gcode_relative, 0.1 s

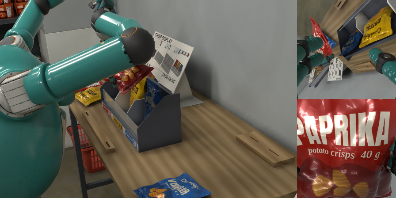R 396 5 239, 37 30 -88, 87 23 45, 97, tips 0 -61 145, 12 52 147, -12 53 147. L 416 273 364, -13 -58 -80, 73 49 -48, 59, tips 0 39 145, 12 -38 147, -12 -38 147. Base. Camera 0 -1310 672, 31 88 -36, 93 -36 -7

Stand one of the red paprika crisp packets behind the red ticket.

T1 G91 G1 X0.7 Y22.3 Z7.7 A5.4 B0.5 C-6.1 S81.9
T2 G91 G1 X1.6 Y-6.2 Z4.3 A-1.7 B1.3 C0.1 S60.0
